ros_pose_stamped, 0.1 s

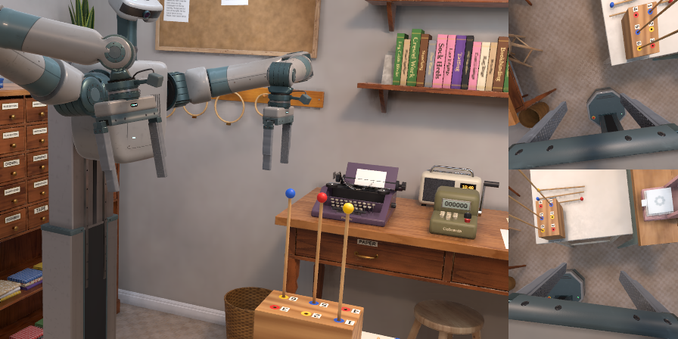R 441 -486 447, 19 4 -98, -19 -98 -8, 128. L 509 118 404, 0 0 -100, 0 -100 0, 128. Camera 1140 -1491 705, -39 90 -19, 91 41 5
right_pose: {position: {x: 0.4407, y: -0.4860, z: 0.4468}, orientation: {x: -0.990, y: 0.097, z: -0.093, w: 0.030}}
right_gripper: {position: 0.1280}
left_pose: {position: {x: 0.5085, y: 0.1177, z: 0.4040}, orientation: {x: -1.000, y: 0.000, z: 0.001, w: 0.000}}
left_gripper: {position: 0.1280}

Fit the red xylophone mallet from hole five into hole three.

right_pose: {position: {x: 0.4366, y: -0.4908, z: 0.4307}, orientation: {x: -0.988, y: 0.100, z: -0.109, w: 0.051}}
left_pose: {position: {x: 0.5088, y: 0.1177, z: 0.4039}, orientation: {x: -1.000, y: 0.000, z: 0.000, w: 0.000}}
